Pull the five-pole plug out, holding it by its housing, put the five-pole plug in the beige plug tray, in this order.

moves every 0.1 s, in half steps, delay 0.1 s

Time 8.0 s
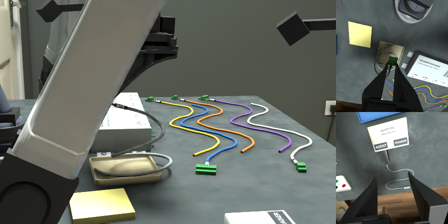C514 R549539356501600500487500599075 L477537420492600498471499596019

L500502498
L498516500498500504500
L496538502496498508500
L492566502496498512500
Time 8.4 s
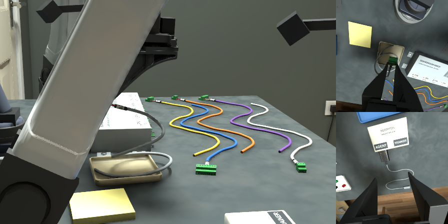C514 R549539356501600500487500599075 L477538420491600498471500596019

L490590504495498514500
L494600504494498512500
L498598506496498508500
L506578506
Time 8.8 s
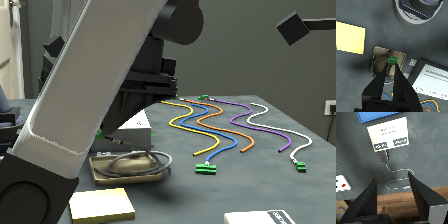C514 R549539356501600500487500599075 L476553420484598495469500595019

L510556508
L516538507
L522534511
L524530511
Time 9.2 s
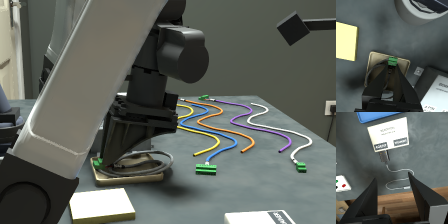C514 R549539356501600500487500599075 L476563421479597492469501595019

hold
hold
hold
hold
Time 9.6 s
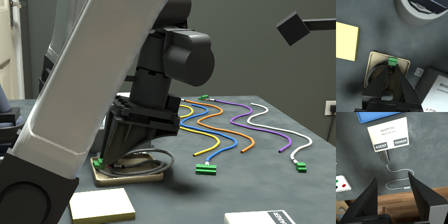C514 R549539356501600500487500599075 L476563421475596490468502595019

hold
hold
L520514507
L516500503
L524496505
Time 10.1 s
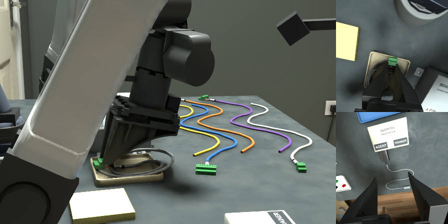C514 R549539356501600500487500599075 L475563421475596490469502595019

L528496507
L524502503
L516508503
L508512502
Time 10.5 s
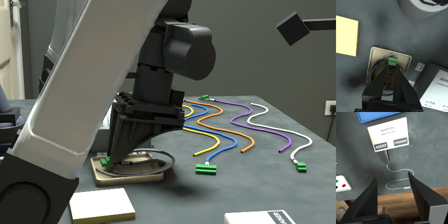C514 R549539356501600500487500599075 L479562421481598493469500595019

L504514500
hold
hold
hold
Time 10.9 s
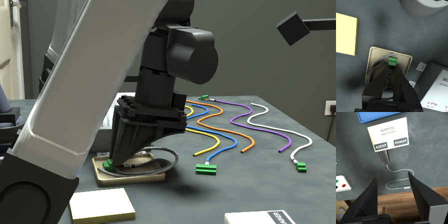C514 R549539356501600500487500599075 L479563421481598493469500595019

hold
L504508502502500498513
hold
hold
hold
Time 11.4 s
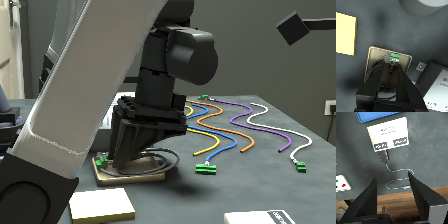C514 R549539356501600500487500599075 L479564422480598494469499595032

L504500500
L504488500
L504470498500500496513
L504448500502500494500
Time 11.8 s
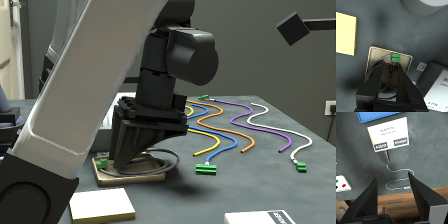C514 R549539356501600500487500599075 L479563422481598494469500595032

L504430500502500492535
L502422502504500490500
L500422502506500488509
L500438504506500488500
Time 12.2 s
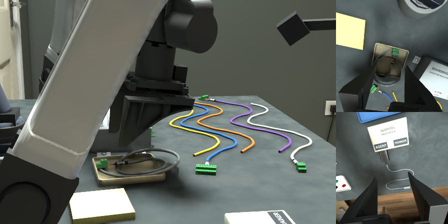C514 R549539356501600500487500599075 L480551421486599495469500595067

L500456504
L500478502502500496500
L500490500
hold
